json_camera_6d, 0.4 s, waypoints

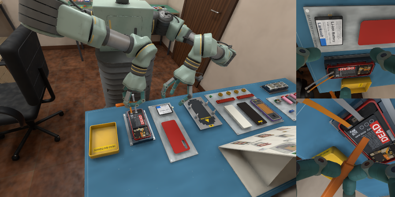R -83 31 576, -29 85 43, 63 51 -58, 8, tips 0 -15 129, 6 9 131, -5 9 130. L 111 -8 606, -38 79 48, 72 58 -38, 78, tips 0 47 147, 41 -24 147, -40 -23 147. Base. Camera 1345, 9 -70 -71
{"right": {"position": [-0.083, 0.031, 0.576], "rotation": [0.716, -0.104, 0.691, 0.635, 0.509, -0.581], "gripper": 0.008, "thumb": [0.000, -0.015, 0.129], "index": [0.006, 0.009, 0.131], "middle": [-0.005, 0.009, 0.130]}, "left": {"position": [0.111, -0.008, 0.606], "rotation": [0.583, -0.205, 0.786, 0.720, 0.579, -0.383], "gripper": 0.078, "thumb": [0.000, 0.047, 0.147], "index": [0.041, -0.024, 0.147], "middle": [-0.040, -0.023, 0.147]}, "base": [0.000, 0.000, 0.000]}

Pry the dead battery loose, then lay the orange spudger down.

{"right": {"position": [-0.063, 0.061, 0.558], "rotation": [0.477, -0.242, 0.845, 0.858, 0.336, -0.388], "gripper": 0.014, "thumb": [0.000, 0.006, 0.113], "index": [-0.017, -0.009, 0.101], "middle": [0.017, -0.010, 0.101]}, "left": {"position": [0.111, -0.009, 0.606], "rotation": [0.583, -0.204, 0.787, 0.720, 0.578, -0.384], "gripper": 0.078, "thumb": [0.000, 0.048, 0.147], "index": [0.041, -0.024, 0.147], "middle": [-0.040, -0.023, 0.147]}, "base": [0.000, 0.000, 0.000]}
